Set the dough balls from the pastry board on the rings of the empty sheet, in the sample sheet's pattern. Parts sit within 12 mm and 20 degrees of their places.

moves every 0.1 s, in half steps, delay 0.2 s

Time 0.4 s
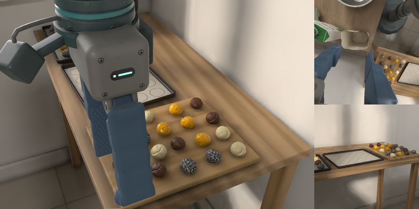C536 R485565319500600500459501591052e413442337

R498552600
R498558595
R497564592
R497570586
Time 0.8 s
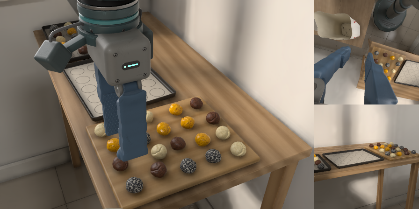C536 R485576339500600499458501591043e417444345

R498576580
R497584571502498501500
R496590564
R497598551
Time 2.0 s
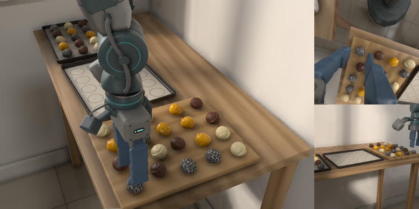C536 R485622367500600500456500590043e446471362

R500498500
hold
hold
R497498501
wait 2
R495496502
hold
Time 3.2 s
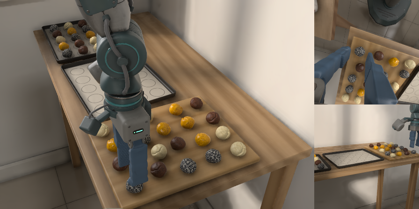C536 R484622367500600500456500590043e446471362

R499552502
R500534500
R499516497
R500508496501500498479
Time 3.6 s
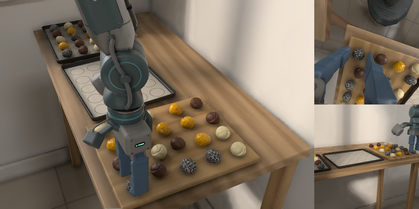C536 R485630367499600500456500590043e450477362

hold
R499500497
hold
hold
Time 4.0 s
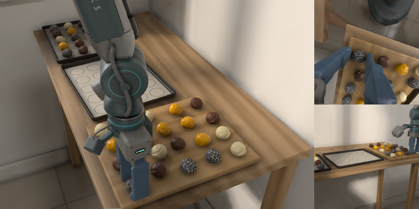C536 R485632366500600500456500590034e451479362

hold
hold
hold
hold
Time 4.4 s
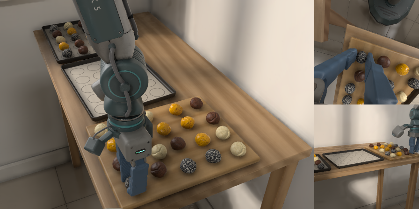C536 R485632366500600500456500590026e451479362

hold
R497470501
R496442505
R487428529
R473438558
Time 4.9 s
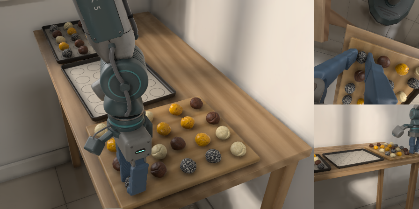C536 R485631366500600500456500590025e451478362

R464458587
R459474600
R454488604499498502500
R454492604
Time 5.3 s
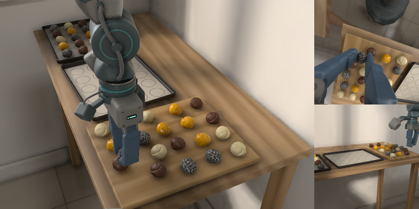C536 R481619376501600500456500590025e443468368

R454496606
R455498607503498499500
R456498605
R456498605
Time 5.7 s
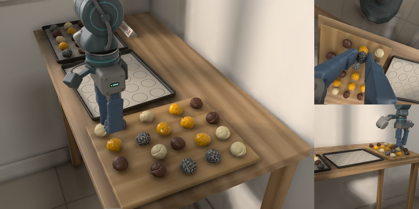C536 R471618397500600499456501590025e436466383

R456498605
R456500605500498500500
R458498606
R458498606502498501500
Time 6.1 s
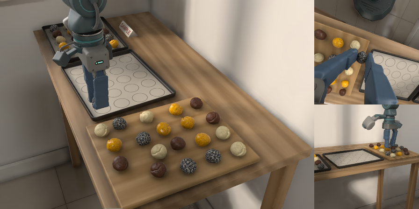C536 R462618418501600500455501589025e429467396

R458498606
R459498604
R459498604502498501500
R461498605
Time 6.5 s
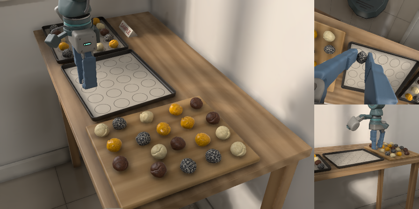C536 R452618440501600499454501589025e421469409

R461498605
R461500605
R461506605502498501500
R461514599
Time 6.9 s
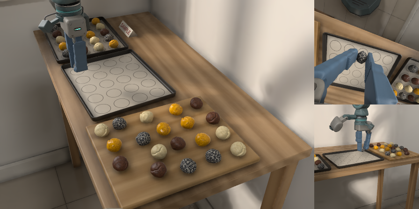C536 R442618461500600499453501588025e413473420

R468524582
R475530561503498499500
R486526533
R495514511
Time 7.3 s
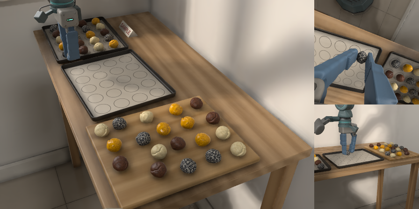C536 R434621480500600499453501588025e406481430

R501504498
R500502496
hold
hold
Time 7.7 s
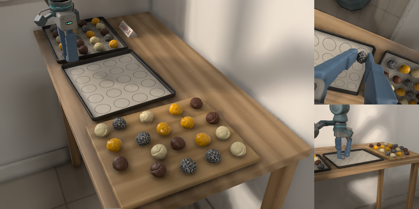C536 R432625485500600500452500588025e405485433

hold
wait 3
R500496496
hold
R500496496
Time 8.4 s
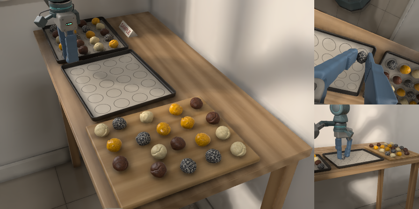C536 R432625485500600500452500588025e405486433

hold
hold
R509504504
R515512511
R514524508
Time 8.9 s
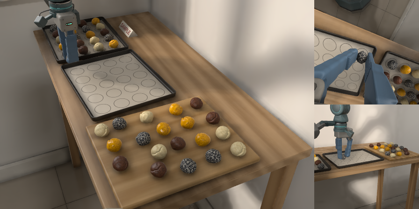C536 R432625484500600500452500588025e405486433

R504530502
R499532497
R499526497
R499516497
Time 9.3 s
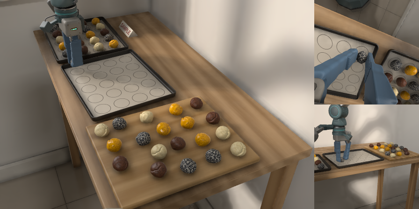C536 R434631486500600500452500588025e407491434

R499506497500502500513
R498500499
R498498499500500500500
hold
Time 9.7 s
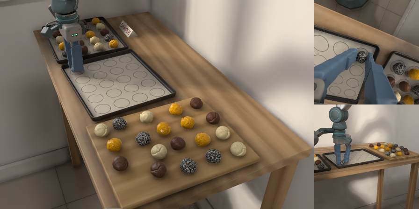C536 R434634486500600500453500588033e407494435

R499498497
hold
hold
hold
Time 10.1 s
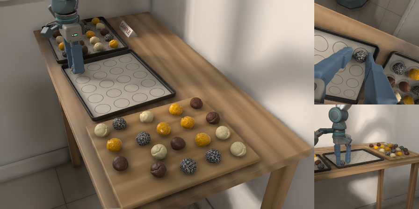C536 R434635486500600500452500588038e407494436

R498470499
R501442498
R513422480
R530428452500500500505
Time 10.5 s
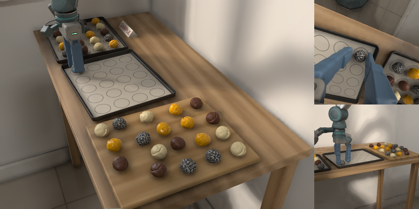C536 R434630487500600500452500588038e407490434

R547444427
R557464416
R562482409
R564490408
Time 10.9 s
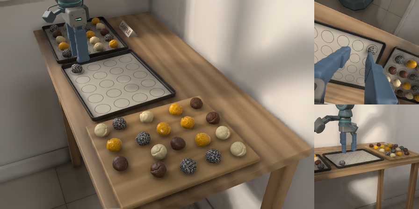C536 R442619477500600500452500588043e409481428

R565494406
R563496405
R562498407
R562498407
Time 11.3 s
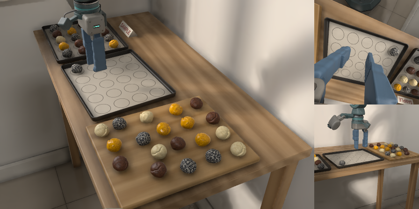C536 R456618460500600500452500588043e419477418

R564496408
R563496405
R563498405
R563498405500500500500
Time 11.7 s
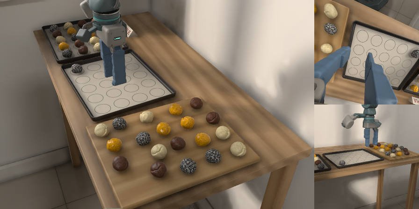C536 R471618442500600500452500588043e428476408

R562498407
R564496408
R564498408
R562500407
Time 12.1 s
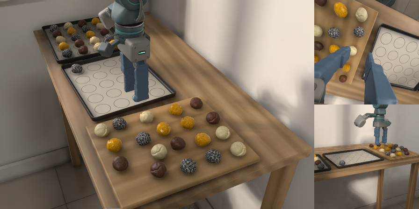C536 R485618425500600500452499588043e437476397

R562504407
R561508411
R553514423
R542520440
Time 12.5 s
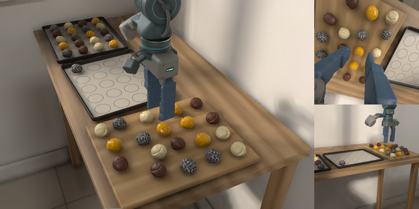C536 R500618407500600500452500588043e444479386

R523518467
R508514486
hold
hold
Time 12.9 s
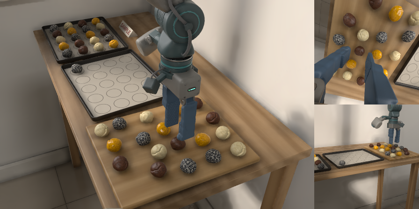C536 R508622397500600500452500588043e450485379

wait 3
R497498501
R497498503
hold
hold
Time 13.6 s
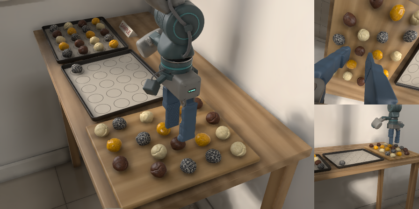C536 R508623397500600500452500588043e451485379

hold
R499520497
R499542497
R497546497
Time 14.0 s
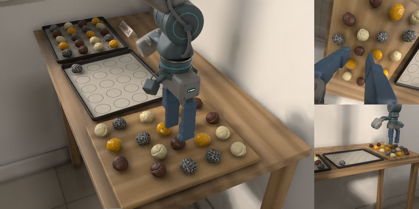C536 R508623398500600500452500588043e451485379

R499530497
R500516496
R500508496501500498479
R502502496
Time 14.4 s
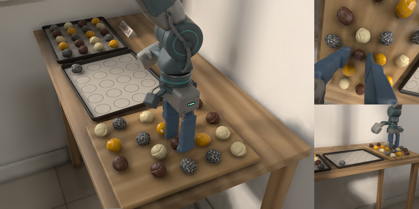C536 R508631397500600500452500588043e453491380

R499498497500500500500
hold
hold
hold
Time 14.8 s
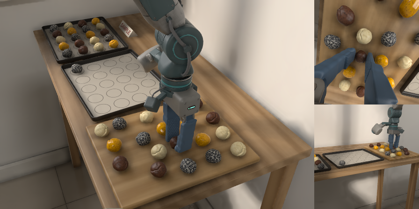C536 R509632397500600500452500588029e454492379

hold
hold
hold
hold
R498470499
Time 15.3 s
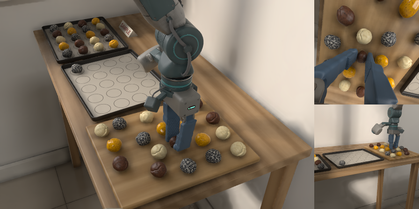C536 R509632397500600500452500588026e454492379

R498444505
R486428531
R473438562
R462456592
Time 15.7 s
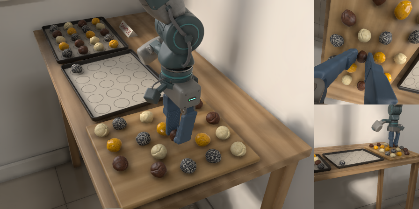C536 R509626397500600500452500588025e452488379

R457474608
R452488614
R454494615
R455496613
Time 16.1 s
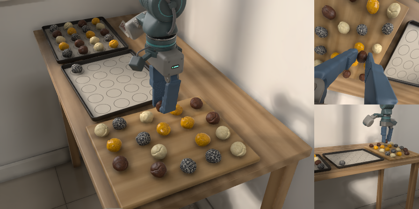C536 R500618415500600500452500588025e445481388

R455498613
R455498613
R455498613
R453498613
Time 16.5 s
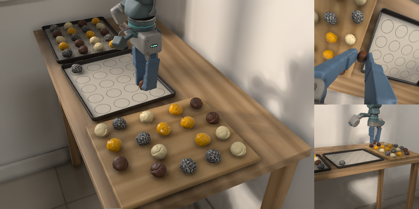C536 R489618438500600499452501588025e438482401

R455496613
R455496613
R454498611
R454500611
